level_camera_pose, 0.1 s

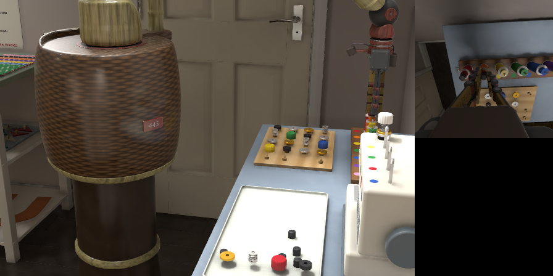R 493 487 1614, -1 100 -1, -24 -1 -97, 14. Base. Camera 608, 0 34 94, 100 1 0
R623622654499600499476499403014 B500500500

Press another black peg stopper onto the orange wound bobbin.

R623624653500600499476499403000
